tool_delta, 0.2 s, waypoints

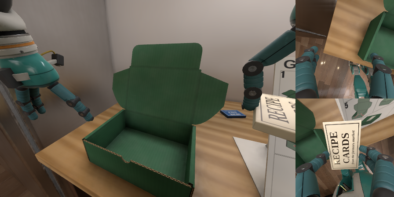R 189 64 111, 3 100 3, 73 0 -68, 72, tips 0 -47 146, 12 42 146, -12 42 147. L -223 143 235, 3 97 23, 99 0 -13, 126, tips 0 75 145, 12 -74 146, -12 -74 146. Base. Head 8 23. Camera 272, 0 39 92, 100 0 0

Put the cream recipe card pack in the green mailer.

R478439509501499487485t500519498i500483498m500484499 L500500500500500500500t500500499i500500500m500500500 B500500500 E499500
